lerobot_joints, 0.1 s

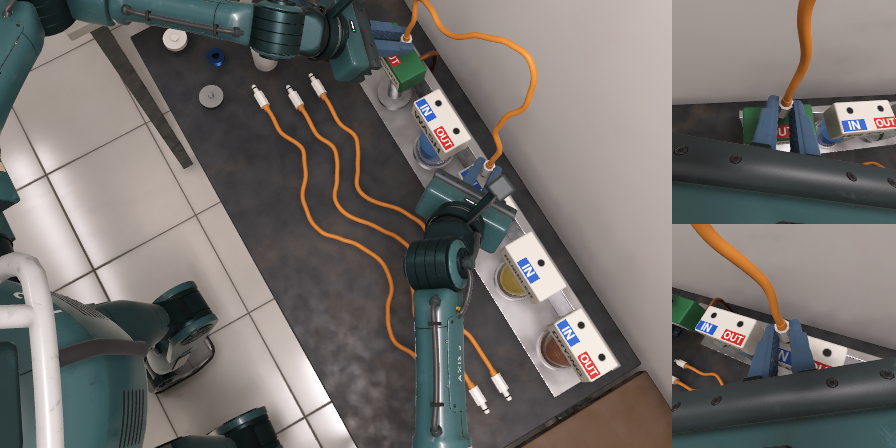R joints 68 23 -77 86 36 -47 43, 636 5 198, 71 41 -57, 50 -86 0, 13. L joints 62 50 -69 97 39 -46 40, 636 225 198, 79 -19 -59, -26 -96 -4, 13. Torso joints 420. Base. Camera 320 -148 1140, 11 20 -97, 87 -50 0
{"right_j1.pos": 68.0, "right_j2.pos": 22.7, "right_j3.pos": -76.8, "right_j4.pos": 85.6, "right_j5.pos": 35.7, "right_j6.pos": -46.9, "right_j7.pos": 42.8, "right_grip.pos": 12, "left_j1.pos": 62.0, "left_j2.pos": 50.4, "left_j3.pos": -69.3, "left_j4.pos": 96.6, "left_j5.pos": 39.0, "left_j6.pos": -45.6, "left_j7.pos": 40.5, "left_grip.pos": 12, "t1.pos": 420.4, "forward.pos": 0.0, "left.pos": 0.0, "turn_left.pos": 0.0}

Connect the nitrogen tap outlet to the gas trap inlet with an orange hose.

{"right_j1.pos": 67.6, "right_j2.pos": 21.9, "right_j3.pos": -77.5, "right_j4.pos": 83.5, "right_j5.pos": 37.0, "right_j6.pos": -46.6, "right_j7.pos": 41.6, "right_grip.pos": 0, "left_j1.pos": 61.5, "left_j2.pos": 49.6, "left_j3.pos": -70.0, "left_j4.pos": 94.4, "left_j5.pos": 41.0, "left_j6.pos": -44.5, "left_j7.pos": 38.7, "left_grip.pos": 0, "t1.pos": 419.6, "forward.pos": 0.0, "left.pos": 0.0, "turn_left.pos": 0.0}
